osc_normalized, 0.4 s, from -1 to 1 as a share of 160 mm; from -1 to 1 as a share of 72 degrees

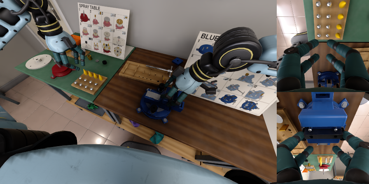R 354 -69 139, 8 34 -94, -98 22 0, 76, tips 19 -45 131, 19 47 131, -19 30 130, -19 -31 130. L 399 352 180, 0 -1 -100, 98 -22 0, 16, tips 18 16 131, 19 -16 131, -19 -16 131, -19 16 131. Base. Camera 123 14 456, 55 11 -83, 19 -98 0

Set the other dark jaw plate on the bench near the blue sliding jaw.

[0.000, 0.000, 0.000, 0.000, 0.000, 0.000, -0.57, 0.000, -0.024, 0.001, 0.000, 0.011, 0.001, 0.000, 0.105, 0.006, 0.000, -0.105, 0.006, 0.000, 0.000, 0.000, 0.000, 0.000, 0.000, 0.71, 0.000, 0.000, 0.000, 0.000, 0.000, 0.000, 0.000, 0.000, 0.000, 0.000, 0.000, 0.000, 0.000, 0.000, 0.000]
